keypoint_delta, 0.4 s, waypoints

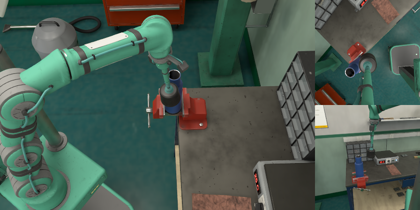R 21 920 633, 12 99 8, -55 14 -82, 0. Camera 1297, -2 85 53, 100 2 0

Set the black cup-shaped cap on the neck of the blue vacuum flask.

R476471536499498510505499506
